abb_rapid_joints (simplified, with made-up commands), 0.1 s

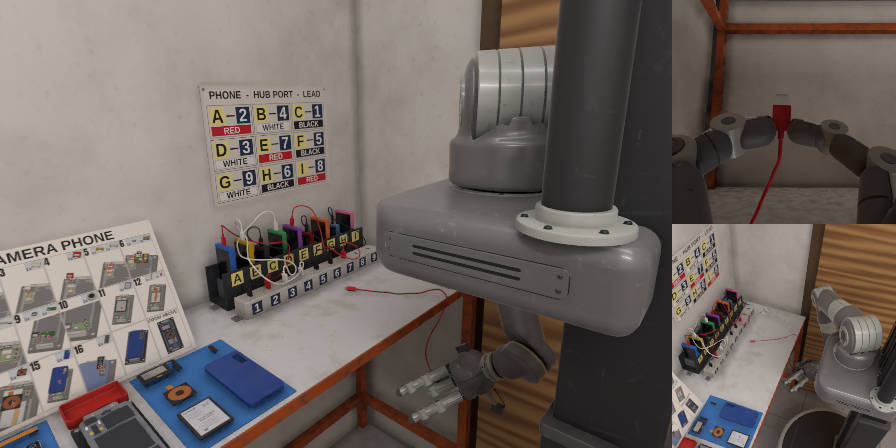R joints 60 106 -13 98 -25 -91 -74, 313 -261 587, 79 -1 -62, 5 100 4, 8, tips 0 -19 158, 30 126 155, 0 13 160, -30 120 161. Torso joints 879. Base. Camera -153 535 1267, 68 -68 -27, -72 -70 -4
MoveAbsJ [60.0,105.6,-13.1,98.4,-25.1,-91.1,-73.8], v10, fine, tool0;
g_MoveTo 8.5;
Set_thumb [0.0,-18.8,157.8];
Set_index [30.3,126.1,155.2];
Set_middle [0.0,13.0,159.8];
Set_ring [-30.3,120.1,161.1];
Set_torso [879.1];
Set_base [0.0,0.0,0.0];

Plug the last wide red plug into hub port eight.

g_MoveTo 0.0;
Set_thumb [0.0,-11.8,154.3];
Set_index [30.3,125.8,155.8];
Set_middle [0.0,1.7,153.7];
Set_ring [-30.3,120.7,160.9];
Set_base [0.0,-0.1,0.0];
